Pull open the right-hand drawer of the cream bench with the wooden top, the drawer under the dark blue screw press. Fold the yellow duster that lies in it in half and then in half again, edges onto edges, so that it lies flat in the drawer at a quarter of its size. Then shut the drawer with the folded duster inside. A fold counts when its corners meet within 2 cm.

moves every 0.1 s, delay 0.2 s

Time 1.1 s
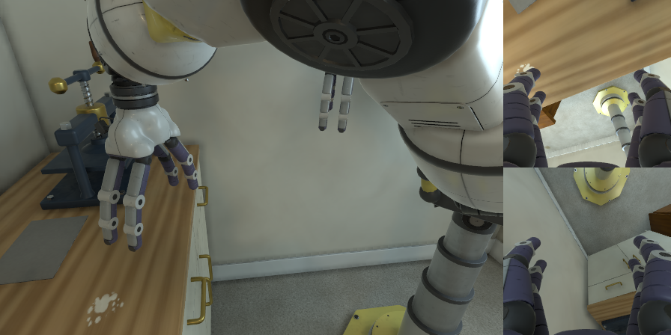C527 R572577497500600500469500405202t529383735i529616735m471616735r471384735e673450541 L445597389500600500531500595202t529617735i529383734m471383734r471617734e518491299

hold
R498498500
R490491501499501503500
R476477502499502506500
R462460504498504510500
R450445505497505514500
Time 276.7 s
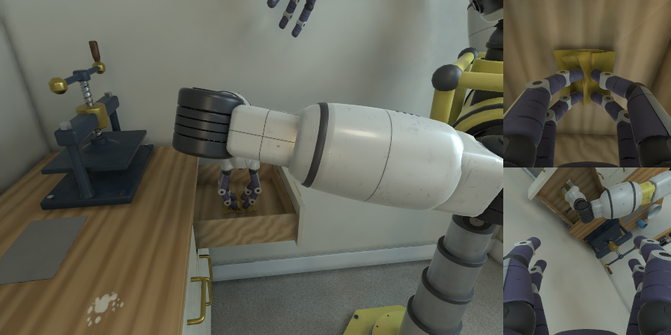C527 R522498508444582491460464416202t529383735i529616735m471616735r471384735e682447542 L486662491497600500599503512013t529519735i529481735m471479735r471520735e480544379

hold
Lm500502500
hold
hold
L499500500500500499500
L499499500500500498500
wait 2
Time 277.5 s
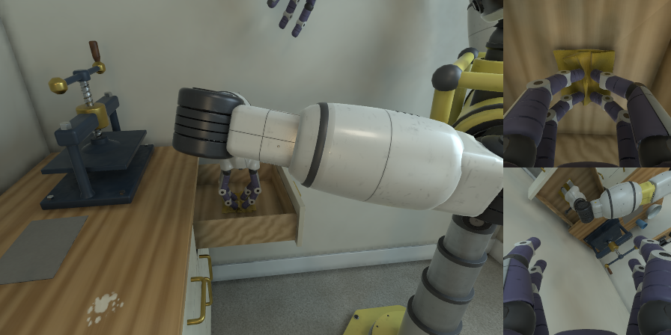C527 R522498508444582491460464416202t529383735i529616735m471616735r471384735e682447542 L486662491498600500599502512012t529519734i529481735m471481735r471519734e480545378

hold
Lt500496500i500504499m500504499r500497500
hold
Lt500496499m500504499r500497499
Lt500495499i500504499m500504499r500496499
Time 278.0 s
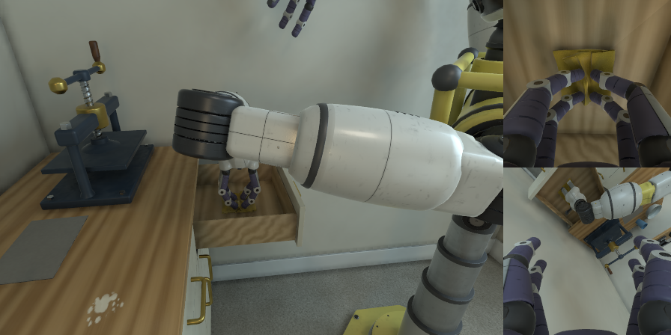C527 R522498508444582491460464416202t529383735i529616735m471616735r471384735e682447542 L486662491498600500599502512007t529516735i529484734m471484734r471517734e480545378

Lt500495499m500504499r500496499
Li500504499m500504499
Li500504499m500504499r500496499
hold
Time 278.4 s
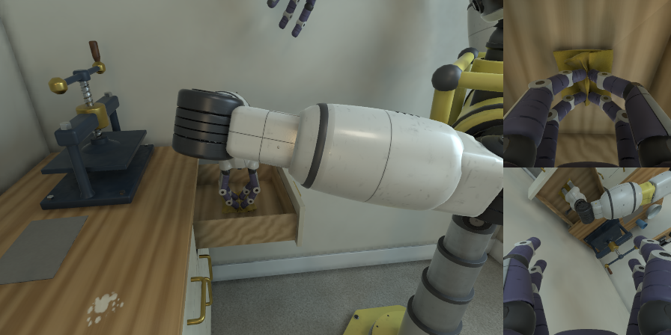C527 R522498508444582491460464416202t529383735i529616735m471616735r471384735e682447542 L486662491498600500599502512000t529512734i529487734m471487734r471514734e480545378

hold
L500498500500500499500t500498499
L500495500
L500492500500500499500
L500491500
L500494500
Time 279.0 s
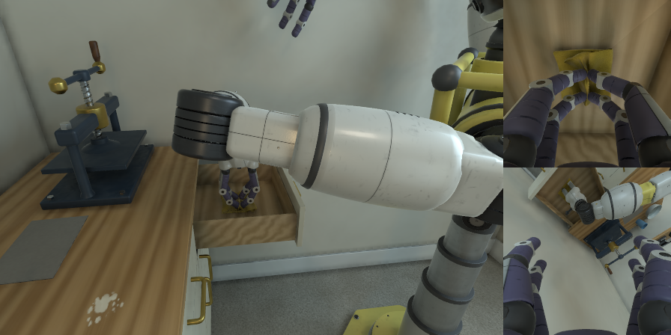C527 R521498508444582491460464416202t529383735i529616735m471616735r471384735e682447542 L486660491500600500599500512000t529512734i529487734m471487734r471514734e480544377

hold
hold
hold
L500493501500500502500
L499486501500501504500
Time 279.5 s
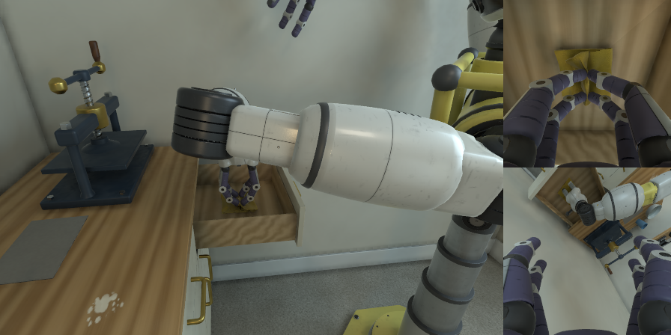C527 R522498508444582491460464416202t529383735i529616735m471616735r471384735e682447542 L486658491500600500599500512000t529512734i529487734m471487734r471514734e480544377

L499481501499501505500
L498481500499501505500e504483504
L495482501499502505500
L493482500499502505500
